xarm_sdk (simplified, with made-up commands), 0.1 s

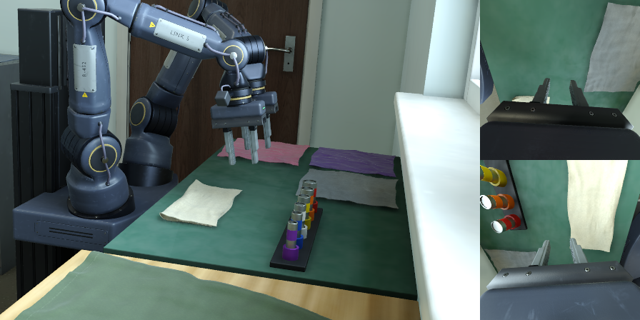R 418 -199 877, 17 0 -98, -98 0 -17, 39. L 418 -39 876, 18 -1 -98, 98 0 18, 39. Base. Camera 678 -1469 1206, -20 95 -25, 97 22 6
right.set_servo_cartesian([417.5, -199.1, 877.3, -170.0, 0.1, -90.2])
right.set_gripper_position(305)
left.set_servo_cartesian([417.5, -39.4, 876.5, 169.6, 0.3, 89.7])
left.set_gripper_position(303)
base.move(0.0, 0.0, 0.0)

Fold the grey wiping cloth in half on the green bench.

right.set_servo_cartesian([444.8, -171.8, 877.6, -171.8, 0.0, -90.3])
left.set_servo_cartesian([444.9, -11.6, 876.2, 171.7, 0.4, 90.0])
base.move(-0.1, 0.0, 0.0)
